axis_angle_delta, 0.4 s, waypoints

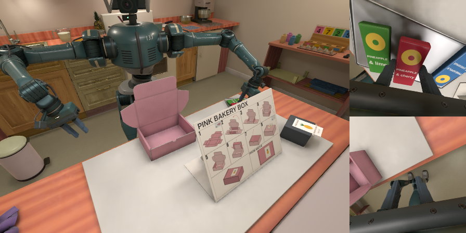R 436 -311 968, 3 35 -94, -6 -93 -35, 34. L 339 552 850, -3 -28 -96, 99 -13 0, 49. Base. Camera 1025 -99 1426, -75 24 -61, 31 95 -1

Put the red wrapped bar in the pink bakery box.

right position: 0.0 0.0 0.0
left position: 1.2 -5.2 7.0; rotation: -0.02 0.04 -1.00 6.2; gripper: 4.8
base: 0.0 0.0 0.0
